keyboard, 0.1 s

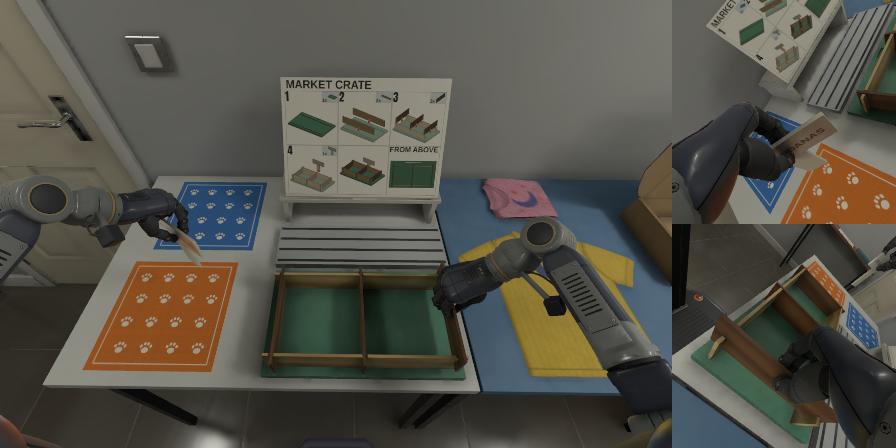R 245 633 295, -3 100 0, -99 -3 -15, 2, tips 15 38 124, 21 56 126, 4 54 125, -12 51 122, -28 52 110. L -325 510 402, 5 100 7, -58 9 -81, 1, tips 15 -38 124, 24 -54 126, 6 -55 126, -10 -43 56, -22 -42 51. Base. Head 0 50. Camera 729, 0 77 64, 100 0 0

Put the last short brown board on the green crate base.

R> d1 f7 s1 x2 L> x1
